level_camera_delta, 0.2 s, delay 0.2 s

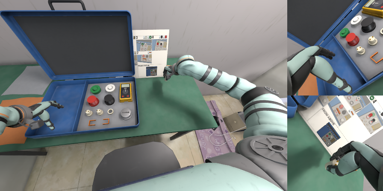R 163 469 439, 1 100 0, -28 0 96, 13, tips 13 26 104, 18 50 105, 3 54 106. L -359 406 143, 2 99 -10, 18 -10 -98, 81, tips 13 10 103, 18 -89 104, 3 -89 105. Base. Head -12 49. Camera 1325, 3 85 53, 100 -3 0

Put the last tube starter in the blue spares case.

R447488450500470501487t501511497i500493498m501495498 L500500500 B500500500
